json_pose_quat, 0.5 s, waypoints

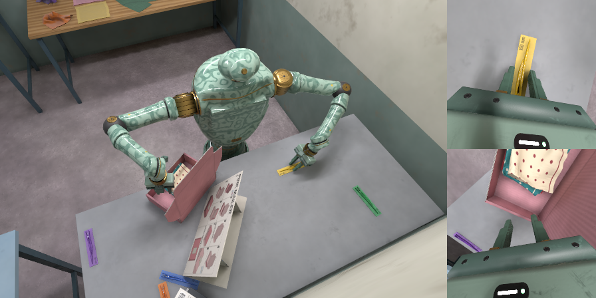R 396 -430 983, 0 -1 -100, 25 97 -1, 39. L 393 236 826, 2 -46 -89, -100 -5 0, 29. Base. Camera 922 -348 2039, -52 18 -84, 32 95 1
{"right": {"position": [0.396, -0.430, 0.983], "rotation": [0.002, 0.127, 0.992, -0.007], "gripper": 0.039}, "left": {"position": [0.393, 0.236, 0.826], "rotation": [0.164, 0.704, -0.669, 0.170], "gripper": 0.029}, "base": [0.000, 0.000, 0.000]}

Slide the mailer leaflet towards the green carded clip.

{"right": {"position": [0.396, -0.430, 0.984]}, "left": {"position": [0.396, 0.245, 0.886], "rotation": [0.167, 0.705, -0.668, 0.168], "gripper": 0.033}, "base": [0.000, 0.000, 0.001]}
